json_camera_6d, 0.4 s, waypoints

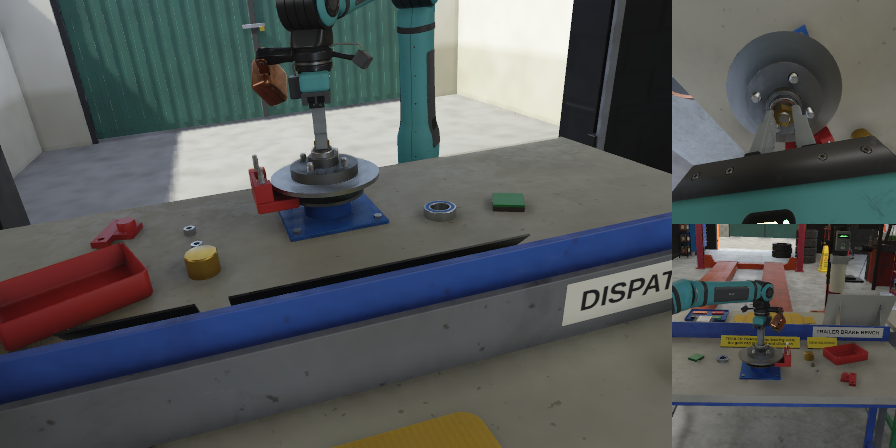R -26 -150 868, 9 90 42, 1 42 -91, 23. Camera 371, -8 -90 -42
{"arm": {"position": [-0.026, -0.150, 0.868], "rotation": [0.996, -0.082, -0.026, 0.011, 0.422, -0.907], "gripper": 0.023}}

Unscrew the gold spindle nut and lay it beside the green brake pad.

{"arm": {"position": [-0.026, -0.150, 0.869], "rotation": [0.520, -0.399, 0.755, 0.850, 0.150, -0.506], "gripper": 0.000}}
